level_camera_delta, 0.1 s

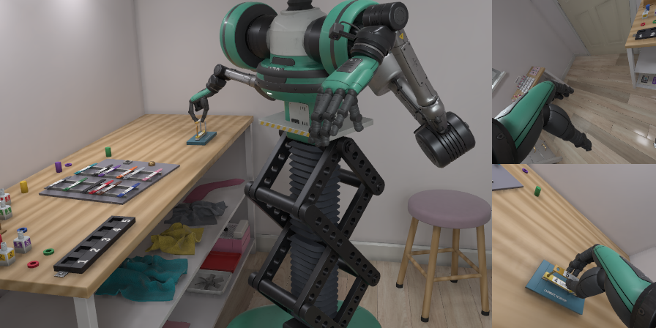R -212 483 2095, -3 100 1, -97 -4 24, 9, tips 16 34 124, 25 58 126, 7 58 126, -10 43 56, -22 42 51. L 158 243 916, 0 100 0, 79 0 62, 96, tips 15 12 123, 21 -106 124, 4 -106 125, -13 -107 122, -28 -104 102. Base. Camera 576, -1 31 95, 100 4 0

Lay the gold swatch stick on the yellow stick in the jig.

R499506500500500500491t502517494i498491497m499492497r500499500l501500501 L500500500 B500500500
